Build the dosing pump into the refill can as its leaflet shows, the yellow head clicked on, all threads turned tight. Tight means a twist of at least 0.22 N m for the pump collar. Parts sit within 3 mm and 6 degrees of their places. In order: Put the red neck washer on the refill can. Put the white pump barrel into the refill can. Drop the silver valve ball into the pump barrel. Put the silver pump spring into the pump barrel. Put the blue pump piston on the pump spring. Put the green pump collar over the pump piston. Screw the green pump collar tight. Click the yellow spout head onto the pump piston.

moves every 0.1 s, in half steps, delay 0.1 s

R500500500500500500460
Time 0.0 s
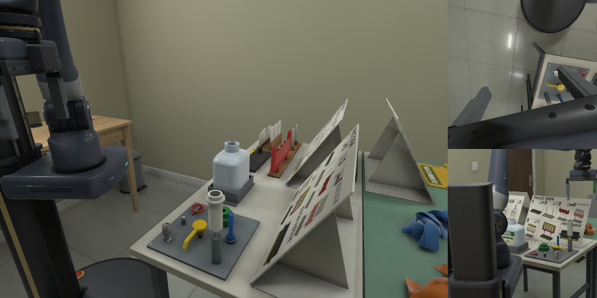C521 R424528348499600500502500600110e388453422

R510510511500502500460
R525528528500506500460
R540546546500508500460
R552560559500512500463
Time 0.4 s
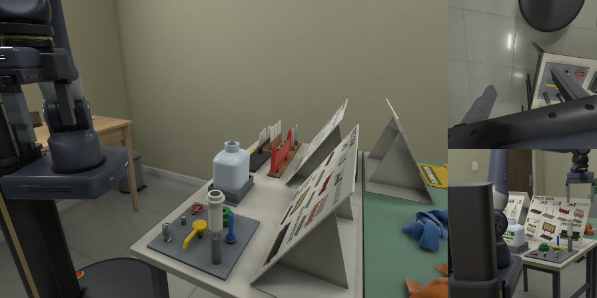C521 R429534354499600500505500600081e389452424

R557566566500512500500
R559570568500512500500
R559568566500514498500
R559570566502514498500
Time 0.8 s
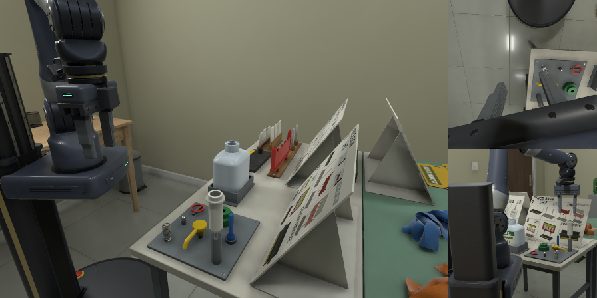C521 R440547366499600499513501599053e391453425

R557570566502512500500
R559572566500512500500
R559572564500514498500
R557574566502514498500
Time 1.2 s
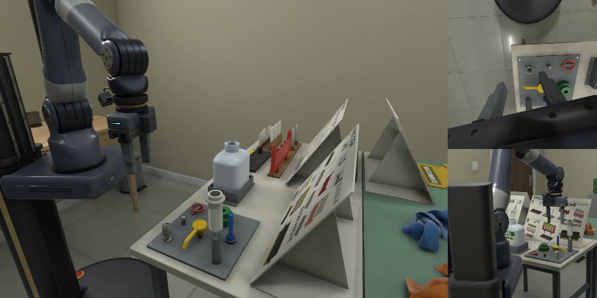C521 R453563380499600499523501597053e399454423

R555574564502512500500
R556572562500512500500
R556574562500514498500
R554578562502514498500
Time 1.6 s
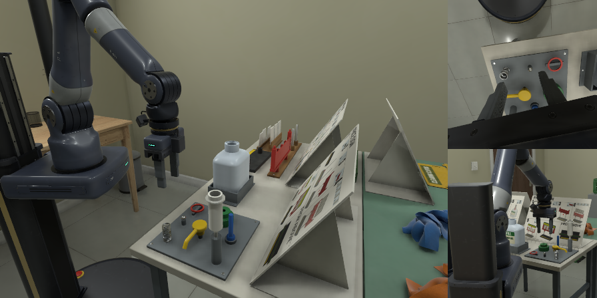C521 R467581396499600499534501594053e416460421

R552582559502514498500
R551582553500512498500
R541574544500510498500
R525558528502508500500
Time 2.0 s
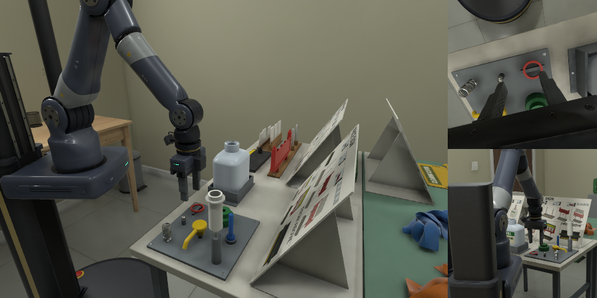C521 R477598407499600499542501591053e433470422

R510536513502506498500
R503514504500502498500
hold
hold
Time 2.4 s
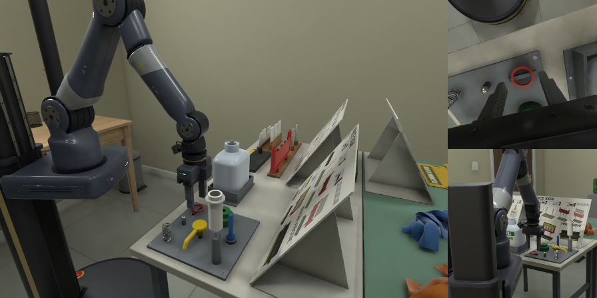C521 R479603409500600500544500590053e436473422

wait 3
R498498498
hold
hold
R498500500
R500512500
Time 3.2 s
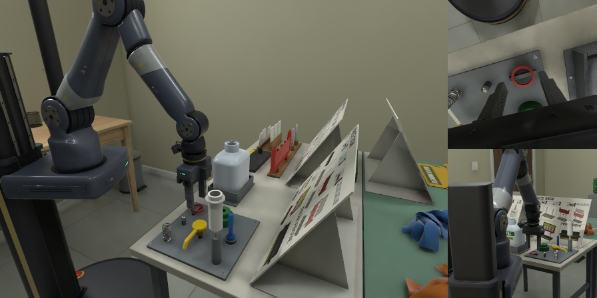C521 R479603409500600500544500590053e436473422

R500524500
R500526500
R500522500
R500512500
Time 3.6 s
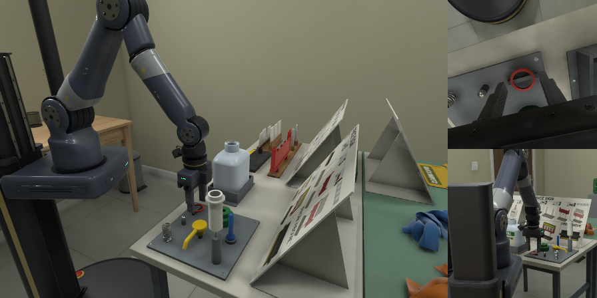C521 R479607409500600500544500590053e440476421

hold
hold
R498500500500500500460
R498500500500500500460
R498498498500500500460
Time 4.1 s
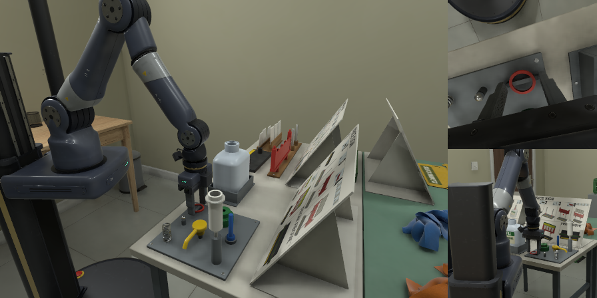C521 R479609409500600500544500590049e440476421

R498498498500500500460
R498498500500500500490
R500500500500500500490
R500500500500500500490
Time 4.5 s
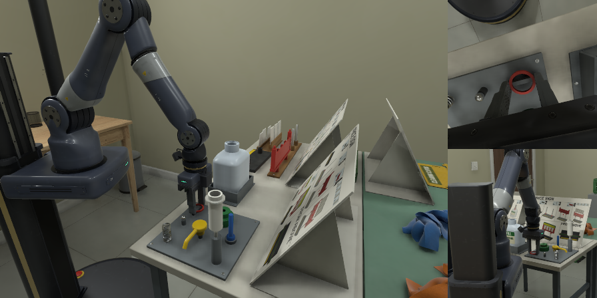C521 R479609409500600500544500590040e440476421

hold
R498498500
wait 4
R500474500
R500448502
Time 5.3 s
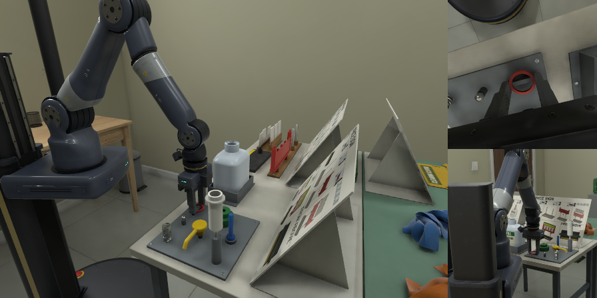C521 R479607409500600500544500590040e439475421

R501422506
R506406509
R513400516
R518402525
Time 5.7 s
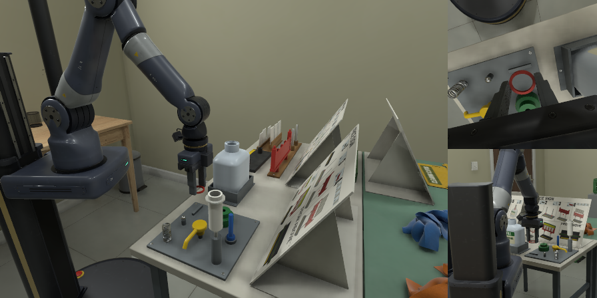C521 R481588411500600500544500590040e428466426

R526408536
R533416543
R541424552
R544434560
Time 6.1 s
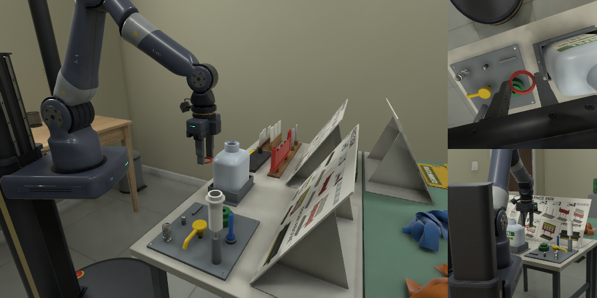C521 R487571419500600499544501590040e422461431

R551442567
R554454570
R554472570
R551490569
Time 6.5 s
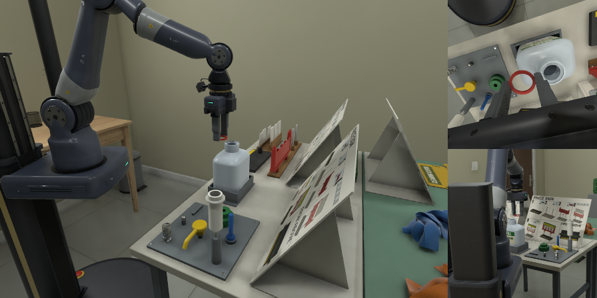C521 R498560433500600499545501589040e423462437

R536512547
R516528522
R503522506
hold
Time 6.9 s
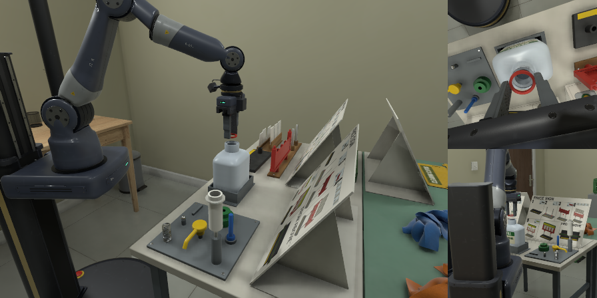C521 R505563442500600500545501590040e430466441

hold
hold
hold
R501510496
R503522495
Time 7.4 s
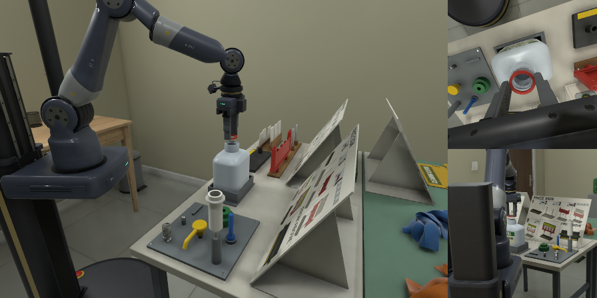C521 R505564442500600500545500590040e430466440

R504524497
R502516498
R498506498
R498502498
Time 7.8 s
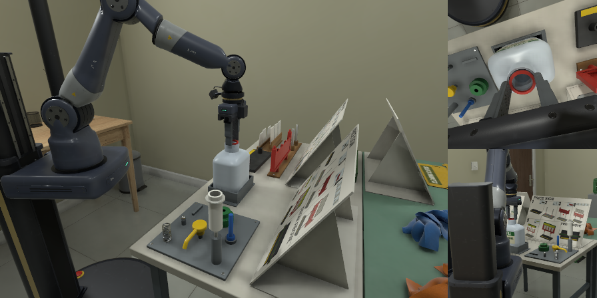C521 R506568442500600500545500590040e432468440

hold
hold
R498500500502500500510
R498500500502500500508
R498500498500500500500
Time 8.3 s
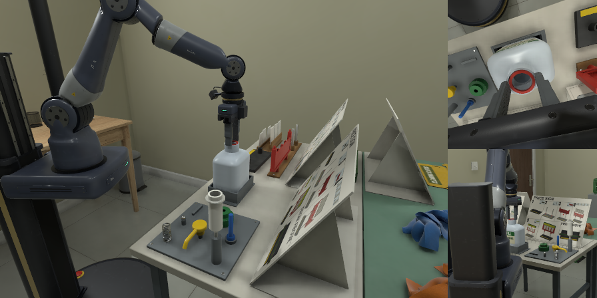C521 R506568442500600500545500589049e432468440

hold
R496490488
R494472473
R491462445500500500495
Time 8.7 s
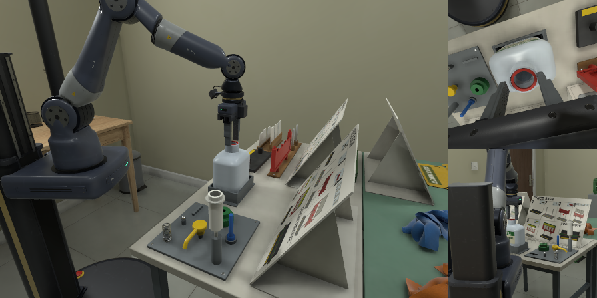C521 R505567440500600500545500590048e432467440

R488466413
R485478395
R484484387
R484488389
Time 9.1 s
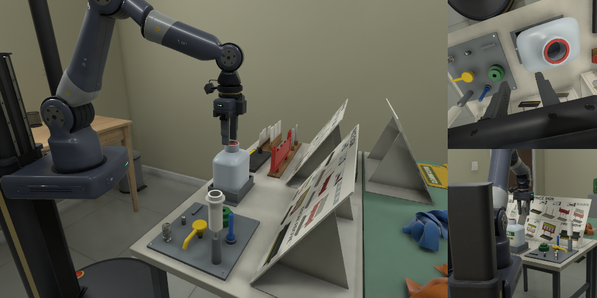C521 R503561421500600500545500589043e428465433

R484490389
R484492387
R484494385
R483496389
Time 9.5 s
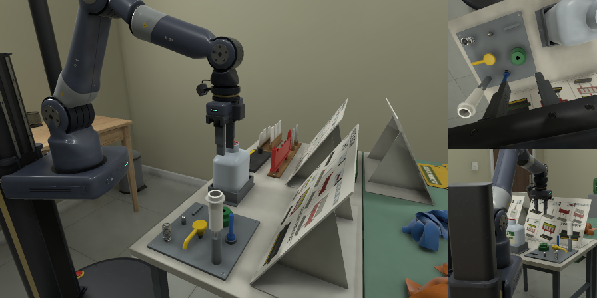C521 R499559394500600500545500589043e427466421

R483498389
R484502387
R485510391
R487516405
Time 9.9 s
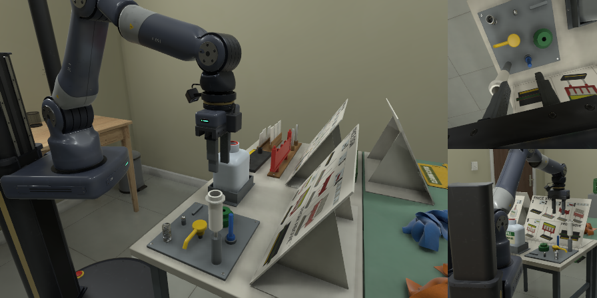C521 R497559372499600500545500589043e428469413

R490522437
R492520465
hold
R500500498
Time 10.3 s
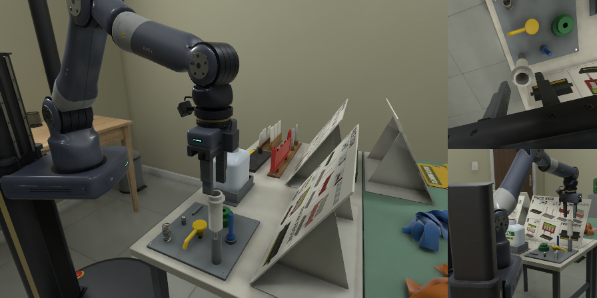C521 R495563360499600500545500590043e430474405

R500498502500500498500
hold
hold
R498498500
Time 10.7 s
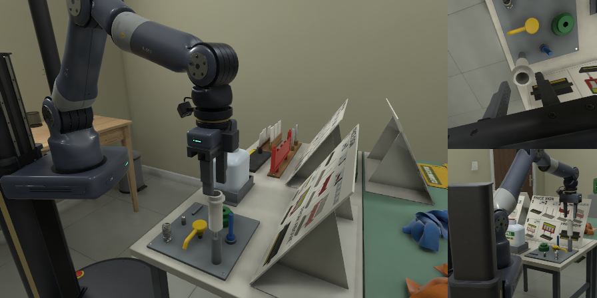C521 R495563360500600500545500590043e430474405

hold
hold
R498498502
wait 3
R498510500
R498522500
